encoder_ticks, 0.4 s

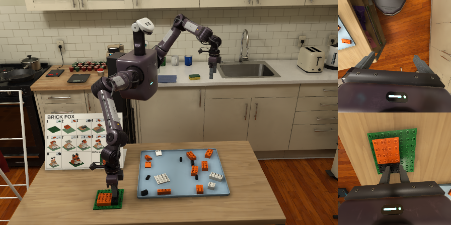R joints 4 105 -53 63 -49 34 47, 220 -755 44, 0 0 -100, -36 93 0, 24. L joints 147 15 -131 88 -74 55 150, 498 118 354, 0 0 -100, 0 100 0, 110. Torso joints 755. Base. Camera 813 -1708 993, -29 85 -44, 95 31 -2
2093,3244,1440,2767,1485,2434,2586,24,3725,2222,560,3050,1204,2673,3754,110,755,0,0,2048

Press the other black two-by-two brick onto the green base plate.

2093,3245,1440,2767,1485,2434,2586,39,3725,2222,560,3050,1204,2673,3754,110,755,0,0,2048
